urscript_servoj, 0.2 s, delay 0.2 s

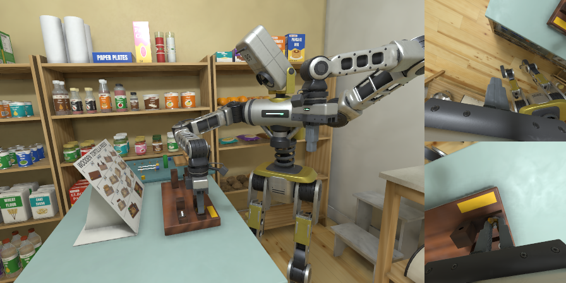R joints 75 28 -83 84 -103 89 -79, 493 -121 67, 0 0 -100, 72 70 0, 14. L joints 141 45 -125 112 -57 83 26, 380 200 287, 0 0 -100, -48 -88 0, 0. Torso joints 462. Base. Camera 1028 321 439, -80 -57 -20, -57 82 -4
servoj([1.3080, 0.4947, -1.4461, 1.4722, -1.8025, 1.5471, -1.3769]) # right
rq_move(223) # right
servoj([2.4631, 0.7912, -2.1811, 1.9621, -0.9952, 1.4504, 0.4483]) # left
rq_move(255) # left
set_torso([0.462])
set_base([0.000, 0.000, 0.0000])

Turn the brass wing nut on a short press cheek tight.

rq_move(181) # right
set_base([0.000, 0.000, 0.0001])
